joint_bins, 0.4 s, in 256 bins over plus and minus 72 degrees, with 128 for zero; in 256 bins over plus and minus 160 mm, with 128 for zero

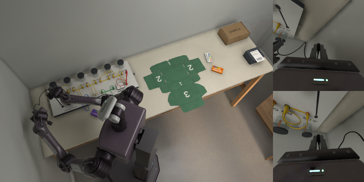R joints 37 -1 -22 68 30 -67 6, 733 -156 1012, 62 -17 -77, 26 97 0, 11. L joints 46 9 -31 70 -41 -60 57, 719 43 1044, 62 -16 -77, 26 97 0, 10. Torso joints 837. Base. Camera -183 337 2612, 18 -42 -89, -92 -38 0

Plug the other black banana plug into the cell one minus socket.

125 124 132 114 122 144 132 0 128 128 128 128 128 128 128 0 128 128 128 128
